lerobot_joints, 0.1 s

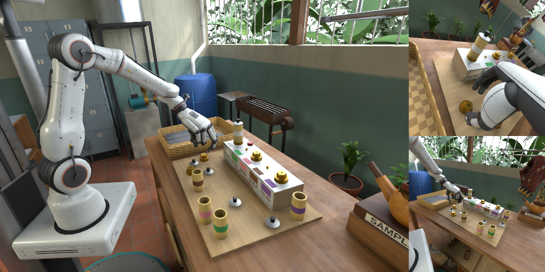R joints -55 15 111 -63 66 95, 473 368 93, 4 7 -100, 86 -51 0, 62, tips 21 25 177, 34 108 178, 9 108 178, -14 57 94, -30 56 84. Torso joints 434. Base. Camera 518 -566 568, -3 91 -42, 100 0 -7
{"j1.pos": -55.1, "j2.pos": 14.5, "j3.pos": 110.6, "j4.pos": -63.3, "j5.pos": 66.4, "j6.pos": 95.2, "grip.pos": 46, "thumb_x.pos": 20.8, "thumb_y.pos": 24.6, "thumb_z.pos": 176.8, "index_x.pos": 34.0, "index_y.pos": 108.0, "index_z.pos": 178.0, "middle_x.pos": 9.2, "middle_y.pos": 108.1, "middle_z.pos": 177.9, "ring_x.pos": -13.8, "ring_y.pos": 57.0, "ring_z.pos": 93.7, "little_x.pos": -30.2, "little_y.pos": 55.8, "little_z.pos": 84.2, "t1.pos": 434.2, "forward.pos": 0.0, "left.pos": 0.0, "turn_left.pos": 0.0}

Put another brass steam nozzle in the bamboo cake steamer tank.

{"j1.pos": -55.1, "j2.pos": 14.9, "j3.pos": 111.1, "j4.pos": -63.5, "j5.pos": 65.7, "j6.pos": 96.3, "grip.pos": 41, "thumb_x.pos": 20.8, "thumb_y.pos": 29.6, "thumb_z.pos": 176.8, "index_x.pos": 34.0, "index_y.pos": 104.0, "index_z.pos": 178.0, "middle_x.pos": 9.2, "middle_y.pos": 104.1, "middle_z.pos": 177.9, "ring_x.pos": -13.9, "ring_y.pos": 57.0, "ring_z.pos": 93.3, "little_x.pos": -29.9, "little_y.pos": 56.0, "little_z.pos": 83.5, "t1.pos": 434.2, "forward.pos": -0.1, "left.pos": 0.2, "turn_left.pos": 0.0}
